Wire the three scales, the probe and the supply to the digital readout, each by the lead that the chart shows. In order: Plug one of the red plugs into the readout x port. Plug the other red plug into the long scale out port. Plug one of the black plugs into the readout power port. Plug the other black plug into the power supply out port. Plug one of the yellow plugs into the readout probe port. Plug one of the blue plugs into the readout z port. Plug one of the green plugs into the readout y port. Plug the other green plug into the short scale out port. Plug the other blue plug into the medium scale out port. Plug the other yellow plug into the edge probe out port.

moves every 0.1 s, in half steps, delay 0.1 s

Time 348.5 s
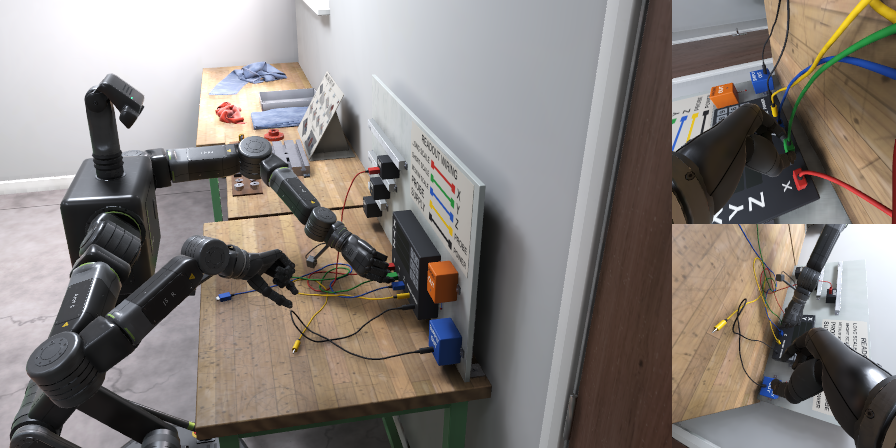C527 R473682525570571489516500599019t515523624i515571625m507543574r490540566l478539559e387669454 L529714596584552515483499599007t516470624i516440625m507455563r490457556l478458551e439658668

L514500511502502500500
L516500511504504501500
L518498511504504499500
L519498509502500498500
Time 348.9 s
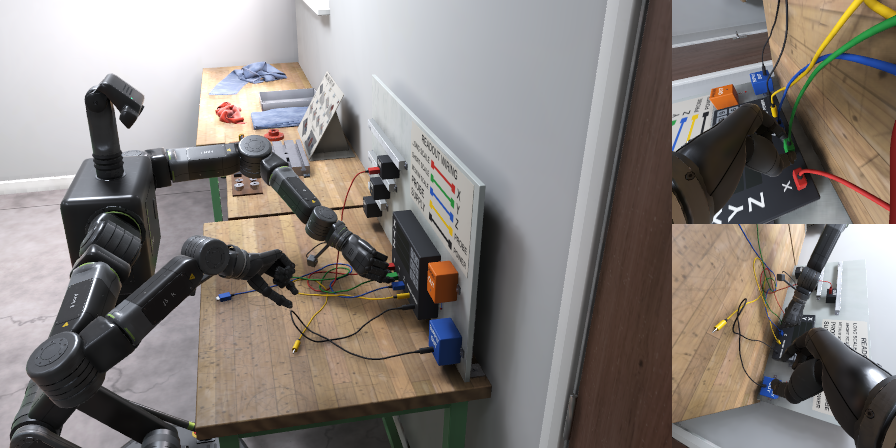C527 R473682525570571489516500599019t515523624i515571625m507543574r490540566l478539559e387669454 L529714596584552513485498599007t517470624i516440625m507455563r490457556l478458551e439657668

L517500507500492500500
L513500504500486500500
L513502506
L513504508500500498500
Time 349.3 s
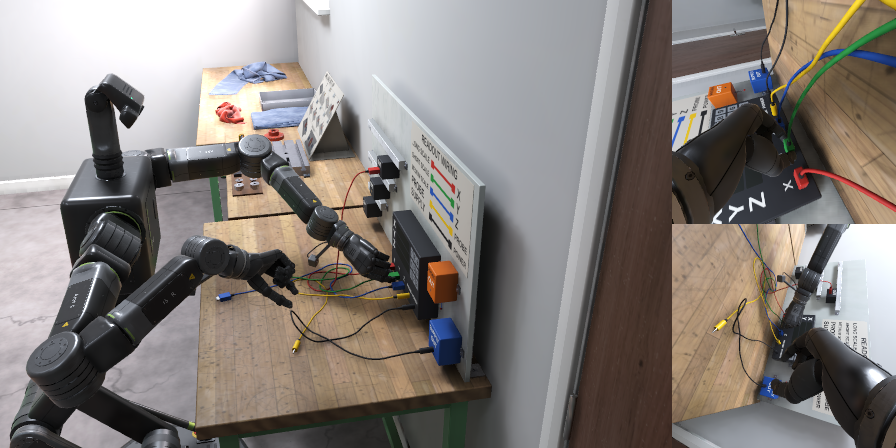C527 R473682525570571489516500599019t515523624i515571625m507543574r490540566l478539559e387669454 L530713596584552517482498598008t516470624i516440625m507455563r490457556l478458551e440656666

L512506512500514498500
L512504514500520500500
L512502514500518500500
L514500513500510500500
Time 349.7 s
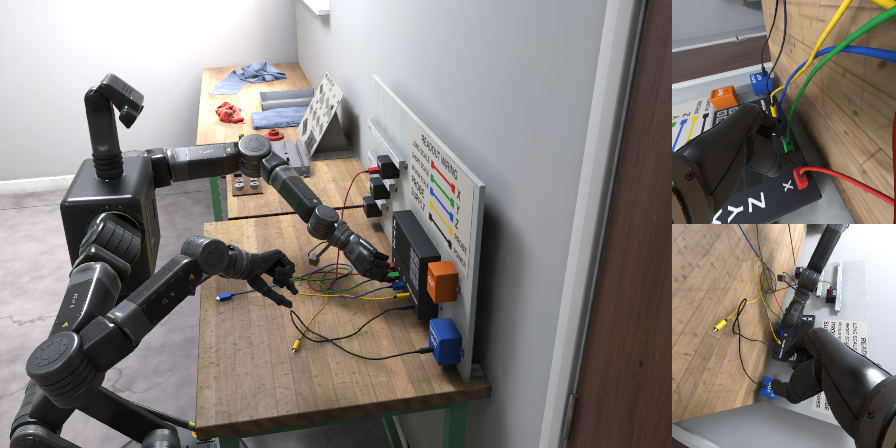C527 R473682525570571489516500599019t515523624i515571625m507543574r490540566l478539559e387669454 L530714596585552511489498599007t516470624i516440625m507455563r490457556l478458551e439656668

L515498509500498500500
L513496506500488500500
L513498504500486498500
L513500506500490498500
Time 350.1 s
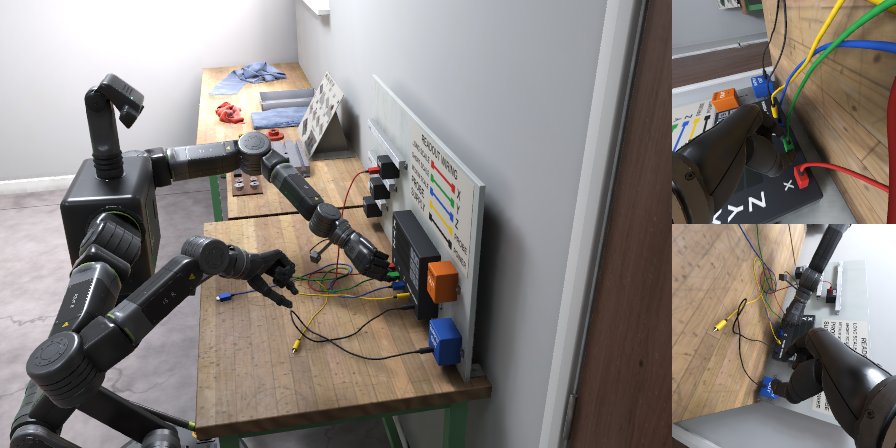C527 R473682525570571489516500599019t515523624i515571625m507543574r490540566l478539559e387669454 L530713596585552510490498599007t517469624i516439625m507455563r490457556l478458551e439655668

hold
L513504508t501464484
hold
L513502508500500500500
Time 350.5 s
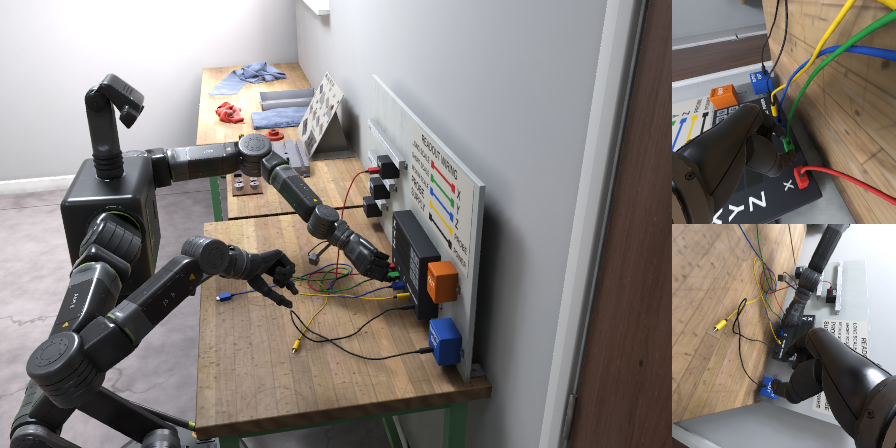C527 R473682525570571489516500599019t515523624i515571625m507543574r490540566l478539559e387669454 L530713596584552513486498599007t517470624i516440625m507455563r490457556l478458551e439656667

hold
hold
L507502505500496498500t500466485i506534482
L501500504498494500500t500468487i506532484
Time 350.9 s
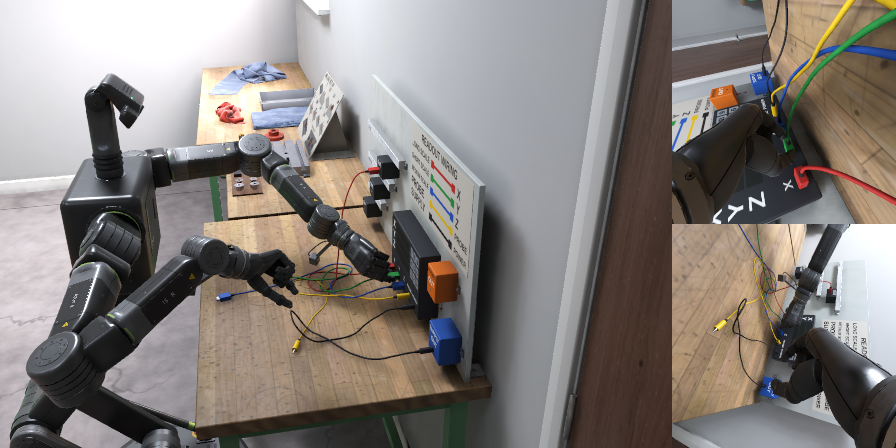C527 R473682525570571489516500599019t515523624i515571625m507543574r490540566l478539559e387669454 L530713596584552512487498599007t516470624i516440625m507455563r490457556l478458551e439656667

L497500504496494499500t499470488i505530486
L494498501496494499500t501472489i505529487
Lt501473489i505528487
L494496501498498500500t502473490i505528488
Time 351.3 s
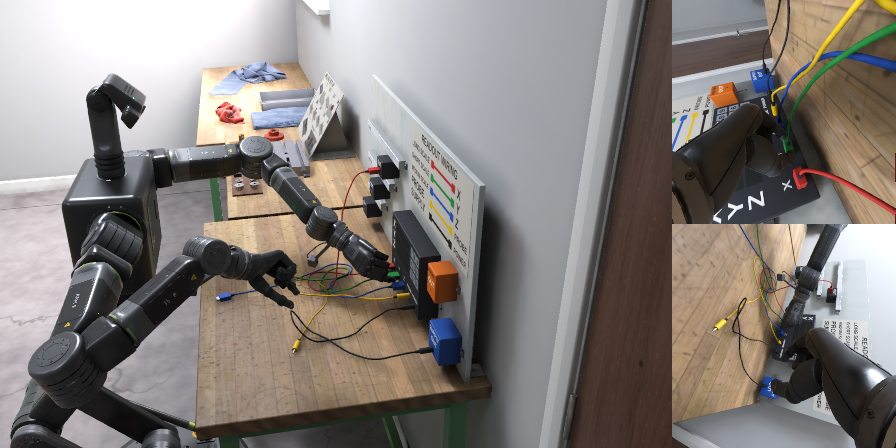C527 R473682525570571489516500599019t515523624i515571625m507543574r490540566l478539559e387669454 L530714596584552515483500599007t514470624i516439626m507455563r490457556l478458551e439658669

Lt501477492i504524490
Lt501481494i504521492
Lt502478492i503523490
L492500501t501476491i501526489
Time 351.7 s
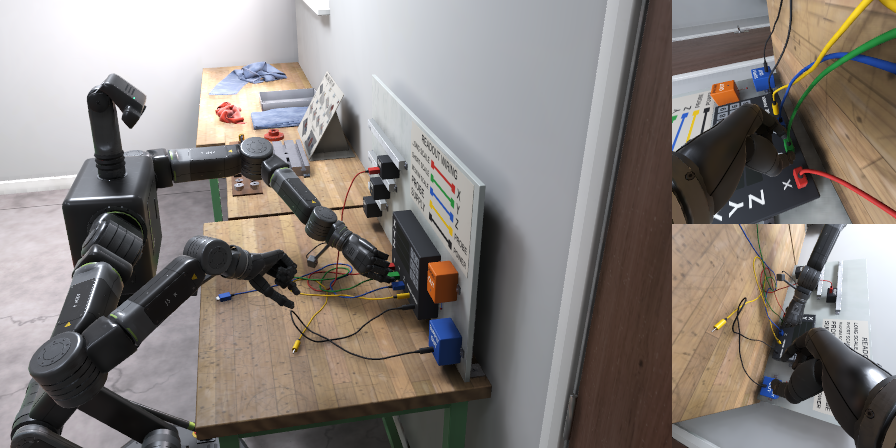C527 R474682525570571489516500599019t515523624i515571625m507543574r490540566l478539559e387669454 L530713596584552515482501598008t515470624i520439626m507455563r490457556l478458551e439659669

Lt501475490i502527488
L498496502t502475491
hold
hold
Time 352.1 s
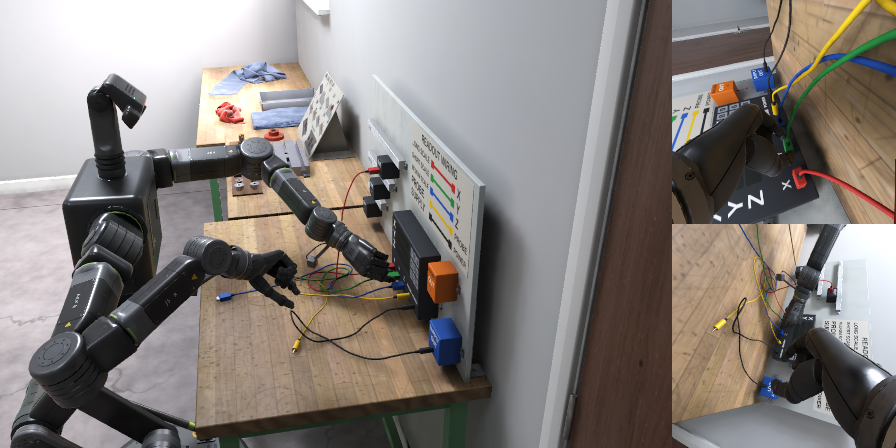C527 R474682525570571489516500599019t515523624i515571625m507543574r490540566l478539559e387669454 L530713596584552515482501598007t514469624i516439626m507455562r490457556l478458551e439659669

hold
L498498502
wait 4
Lt501487496i501514495
Lt501500500i500501500
Lt500501500i500499500
Lt500501500i500498500
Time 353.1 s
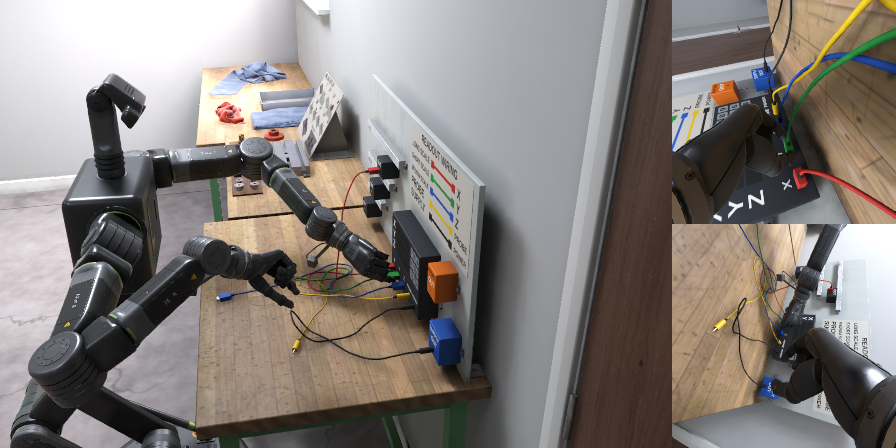C527 R473682525570571489516500599019t515523624i515571625m507543574r490540566l478539559e387669454 L530713596584552515482501598009t515470624i517438626m507455562r490457556l478458551e439659669

Lt500501500i500498500
Lt500502500i500498500
Lt500505500i500494500m500501504r500502503l500502502
Lt500504500i499495499m500502507r500501503l501502503
Lt500502500i499497499m499502508r500502506l501502506
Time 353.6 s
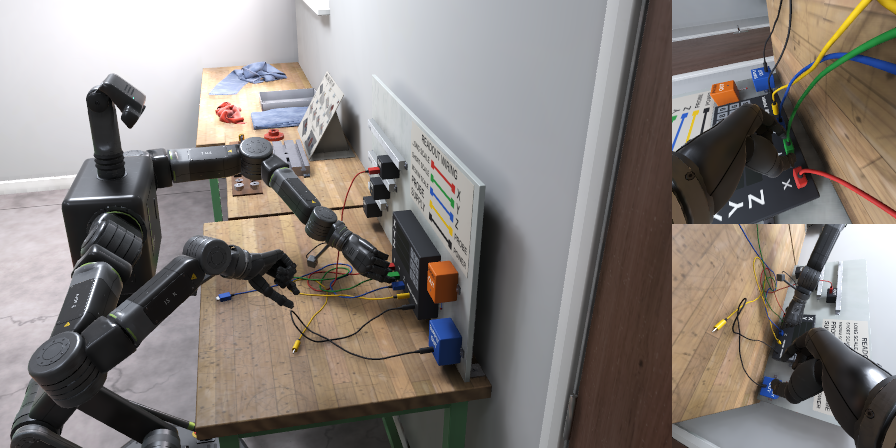C527 R473682525570571489516500599019t515523624i515571625m507543574r490540566l478539559e387669454 L530713596584552515482501598014t515474624i517434626m507455563r490457557l478459552e439659669

Lm499500506
L486488500500500502500i498497500m499499505l500501503
L462474495m500500502r500500502l500500502
L439460491499498508500i499499500m500500502r500500502l500500502
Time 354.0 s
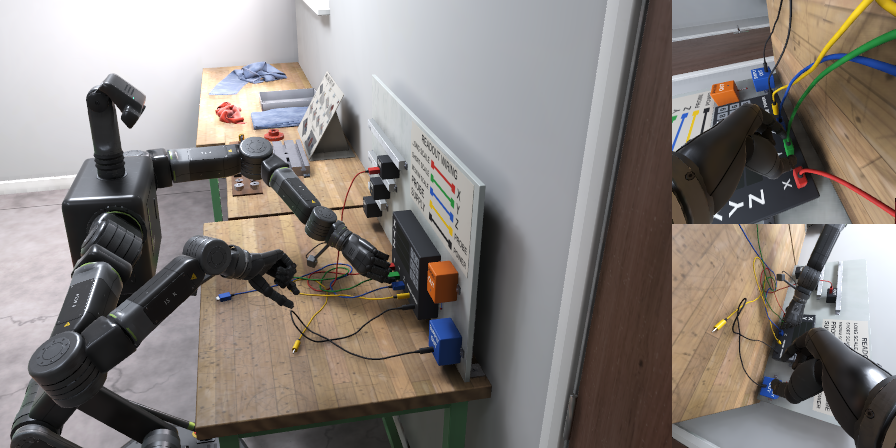C527 R473682525570571489516500599019t515523624i515571625m507543574r490540566l478539559e387669454 L529713596584553515482501598017t515476624i516431625m506457572r490459562l479461557e439658669

L417450487497494516500
L410452490497484518500t500502500i501500500r500500502
L414468493498474512500l500500501e496466501
L423484497499464506500r500501501e502484490
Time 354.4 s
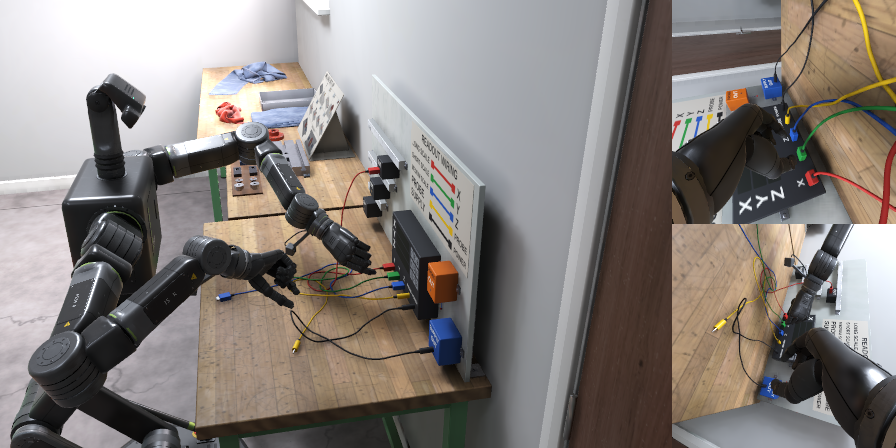C527 R473682525570571489516500599019t515523624i515571625m507543574r490540566l478539559e387669454 L514704594578560518477501597018t515476624i515429625m506457574r490459565l479461559e437648674

L432490496500462502500i499500500
L435496499500460502500i499500500
L438496497500460500500
L439498499502462500500
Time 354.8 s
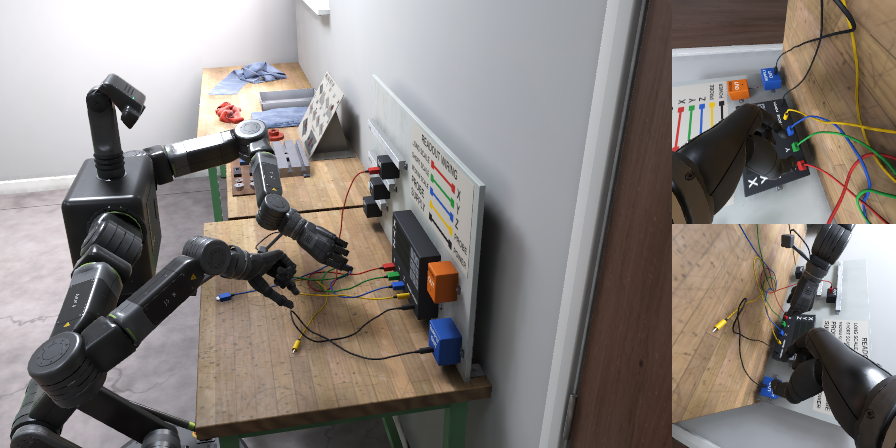C527 R473682525570571489516500599019t515523624i515571625m507543574r490540566l478539559e387669454 L499702593570562536453501588020t515478624i515429625m506457574r490460566l479461560e437646671

L441498502502462500500
L442498506500462500500e511498447
L446500509500460500500
L451500516502460500500
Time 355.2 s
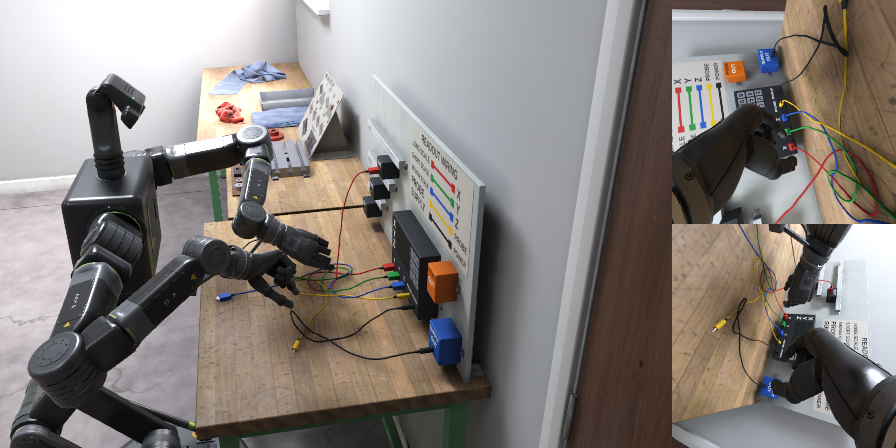C527 R473682525570571489516500599019t515523624i515571625m507543574r490540566l478539559e387669454 L486702594558562553432501573020t515478624i515429625m506457574r490460566l479461560e440647662

L453502522502462500500
L457502527500462500500
L460506530500462500500
L462506532502460500500
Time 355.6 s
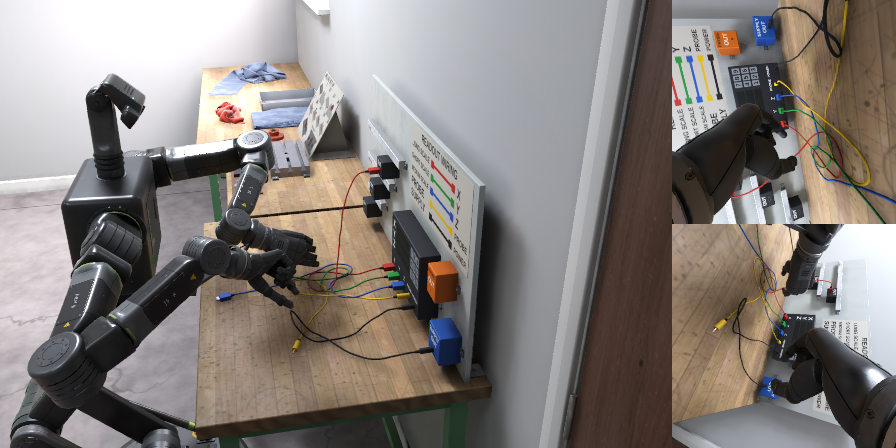C527 R473682525570571489516500599019t515523624i515571625m507543574r490540566l478539559e387669454 L476703598541562567415501552020t515478624i515429625m506457574r490460566l479461560e442649655

L462506532502460502500e503508474
L462506532500462502500e499470469
L464504532500462500500e496442465
L464504534500462500500e492436462
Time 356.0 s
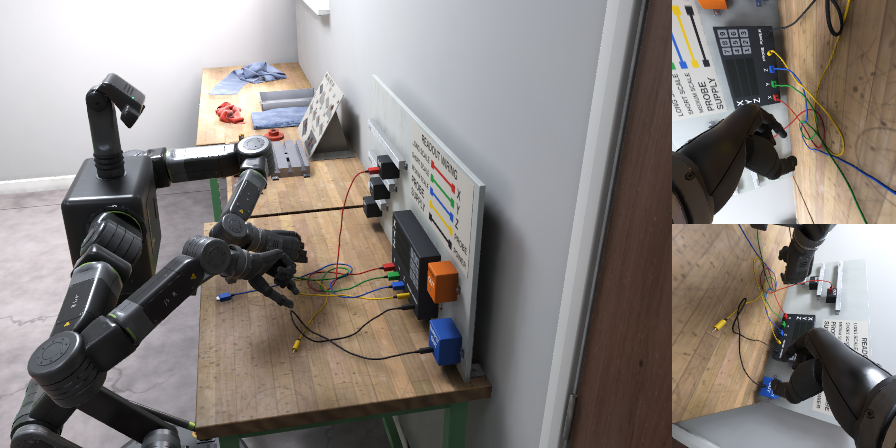C527 R473682525570571489516500599019t515523624i515571625m507543574r490540566l478539559e387669454 L467704605521562576404500527020t515478624i515429625m506457574r490460566l479461560e442650650

L464504534500462500500e489446468
L461504536500462500500e491458472
L461506536500460500500e492468476
L464504534500462500500e493474483
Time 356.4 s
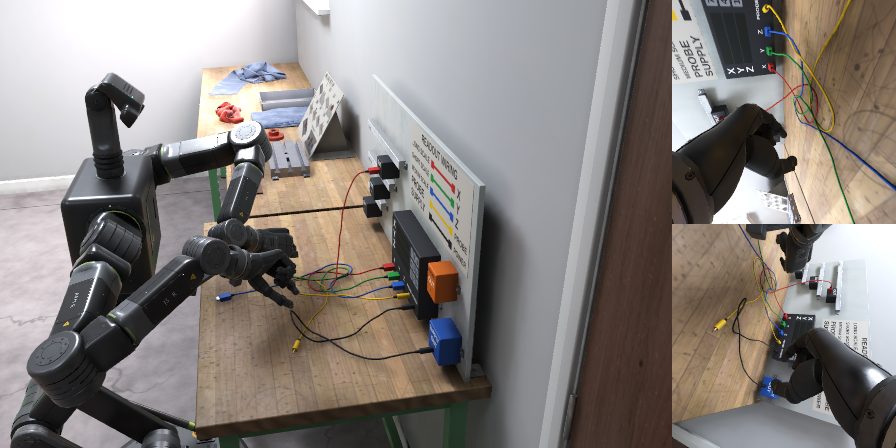C527 R473682525570571489516500599019t515523624i515571625m507543574r490540566l478539559e387669454 L459706612500562579400500500020t515478624i515429625m506457574r490460566l479461560e440638644

L463502536500462502500e494480489
L461506536500462502500e495482495
L463506536500462500500e496486499
L463506536500462500500e498494502
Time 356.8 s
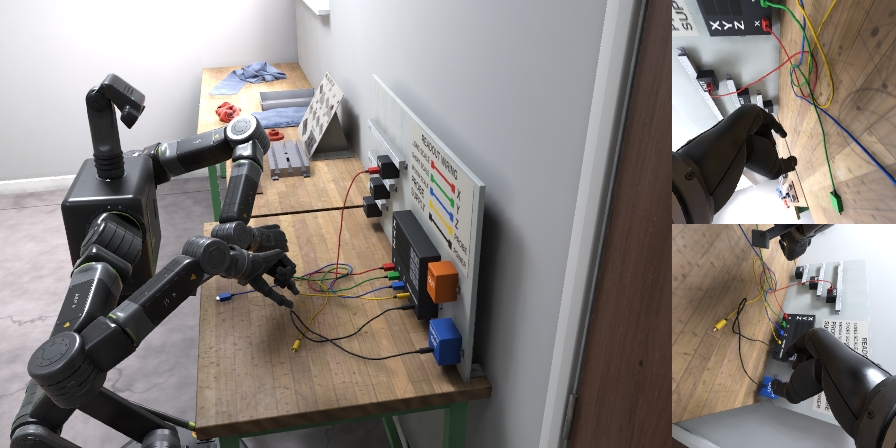C527 R473682525570571489516500599019t515523624i515571625m507543574r490540566l478539559e387669454 L450707618479562576404500473020t515478624i515429625m506457574r490460566l479461560e439634642

L461504538502460502500e500498512
L461504538500462502500e499498516
L463506538500462500500e500500522
L463506538500462500500e501504529
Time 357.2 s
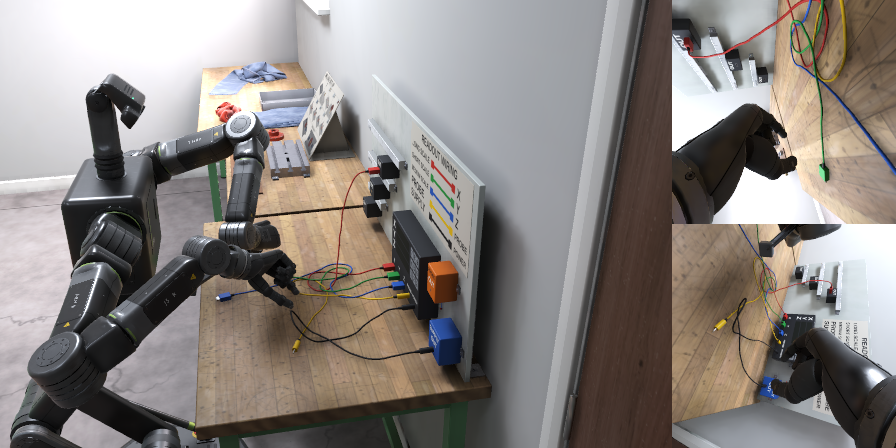C527 R473682525570571489516500599019t515523624i515571625m507543574r490540566l478539559e387669454 L441708625459562567414500448020t515478624i515429625m506457574r490460566l479461560e439632644

L461506540500462502500e502510537
L459506539500462502500e498500534
L461506540500462500500e494486525
L463502536502464500500e489470516
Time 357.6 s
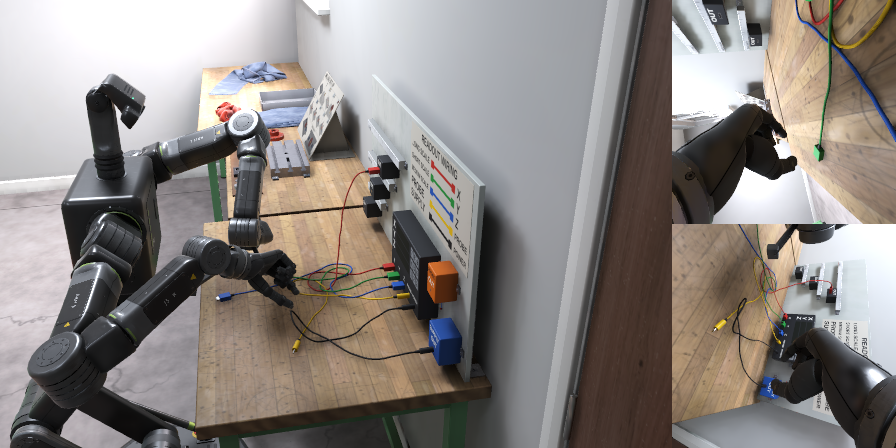C527 R473682525570571489516500599019t515523624i515571625m507543574r490540566l478539559e387669454 L433710632443562554431499427020t515478624i515429625m506457574r490460566l479461560e439633652

L466504533500468500500e491478519
L471504527500472500500e494492523
L480502523500478500500e496498524
L487502516500486502500
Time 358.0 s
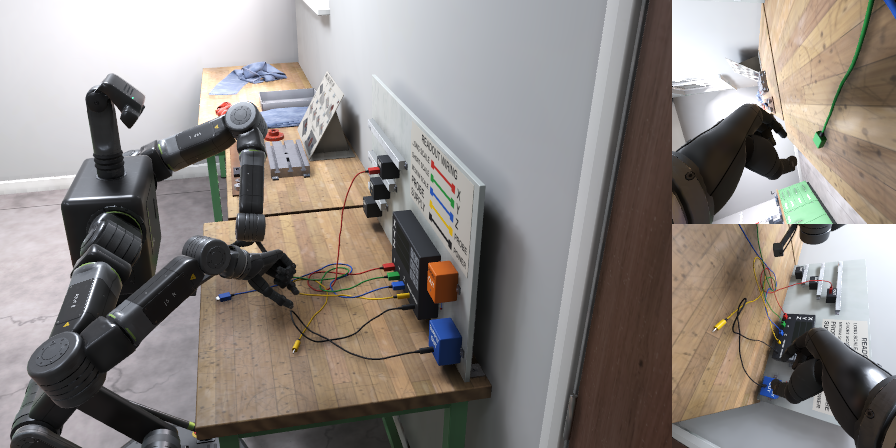C527 R473682525570571489516500599019t515523624i515571625m507543574r490540566l478539559e387669454 L425710638432562539450500413020t515478624i515429625m506457574r490460566l479461560e437629656

hold
L497498504
hold
hold
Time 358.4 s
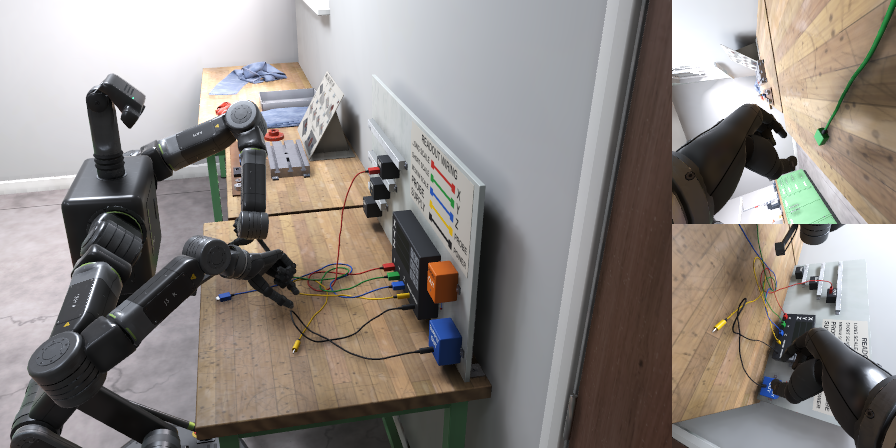C527 R473682525570571489516500599019t515523624i515571625m507543574r490540566l478539559e387669454 L423711640429561535455499410020t515478624i515429625m506457574r490460566l479461560e436629658

L501522504500502498500
L503544507
L503558507
L503556505500502498500
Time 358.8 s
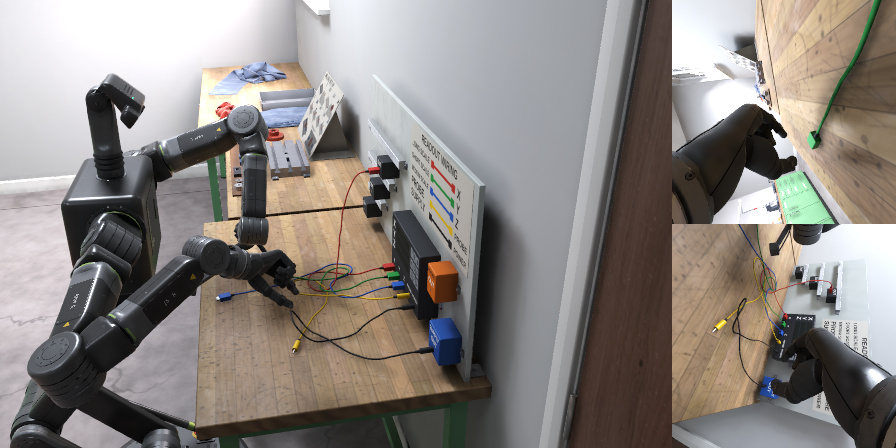C527 R473682525570571489516500599019t515523624i515571625m507543574r490540566l478539559e387669454 L424716640430562536455500411020t515478624i515429625m506457574r490460566l479461560e437632658

L502548502
L500536502500502500500
L500526502
L500516502
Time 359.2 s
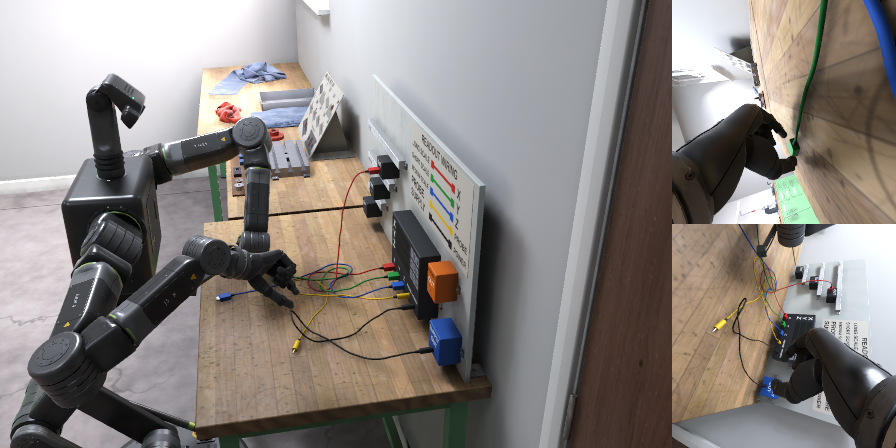C527 R473682525570571489516500599019t515523624i515571625m507543574r490540566l478539559e387669454 L424726641430561537454500411020t515478624i515429625m506457574r490460566l479461560e440639656

L500508502
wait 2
Lt501497500i500503500
Lt501495500i500505500
hold
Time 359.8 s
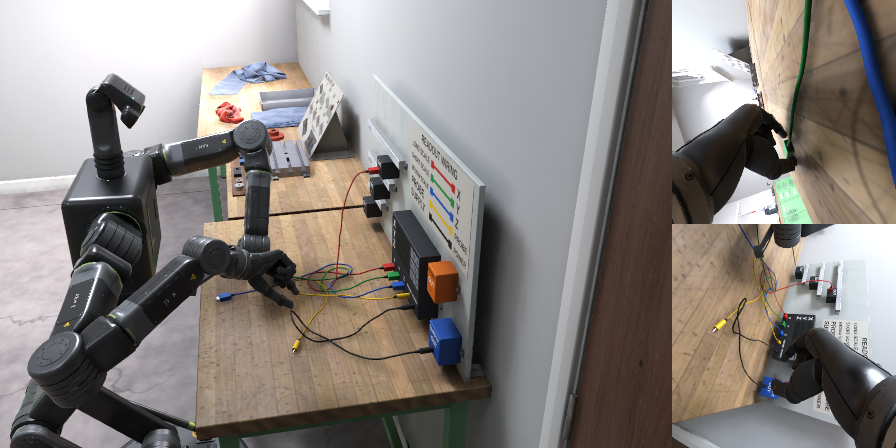C527 R473682525570571489516500599019t515523624i515571625m507543574r490540566l478539559e387669454 L424727641430562537454500411018t514477624i515430625m506457574r490460566l479461560e440641655

Lt501496500i500505500
Lt501496500i501506500
Lt501496500
Lt501496500i501506500
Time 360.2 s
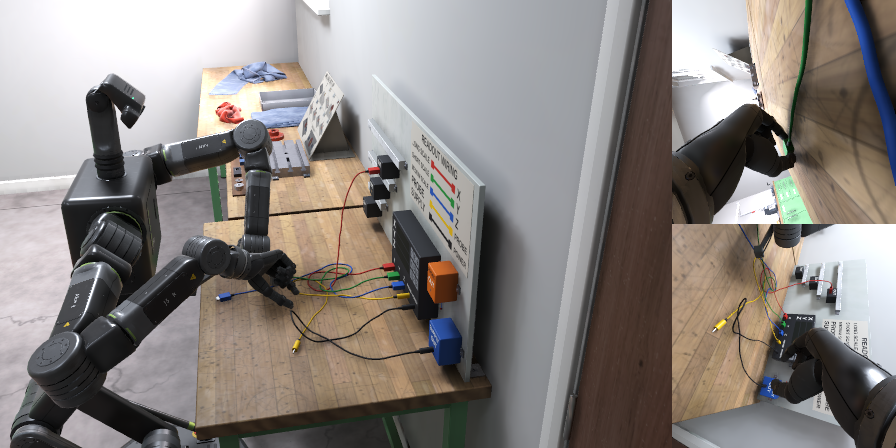C527 R473682525570571489516500599019t515523624i515571625m507543574r490540566l478539559e387669454 L424727641430562537454500411011t515472624i515435626m506457574r490460566l479461560e440641655

Lt500496500i500507500
Lt500498500i500505499
Lt501491497i502511496m500500499r500500499l500500498
Lt502483494i503517493m500500497r500500497l501500497
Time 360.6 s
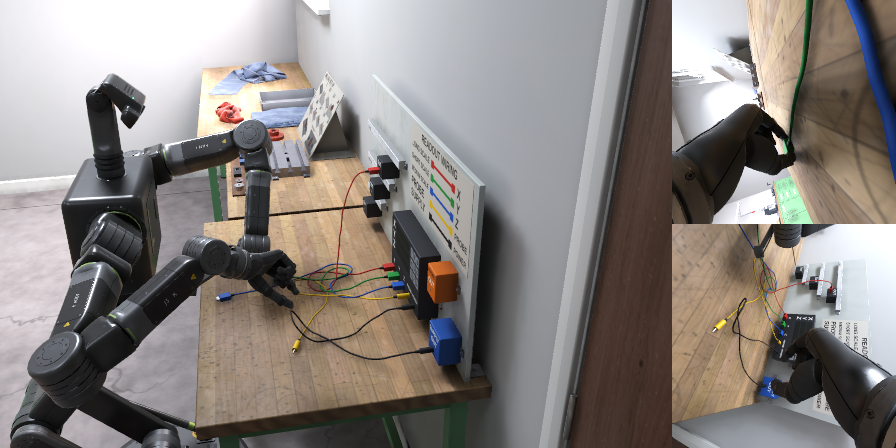C527 R473682525570571489516500599019t515523624i515571625m507543574r490540566l478539559e387669454 L424727641430562537454500411009t515471625i515437626m506457574r490460566l479461560e440641655

Lt502481494i503518493
Lt502481494i503518493m500500497r500500497l501499497
Lt501487496i502513496m500500497r500500497
Lt502485496i503515495m500500497l500500498
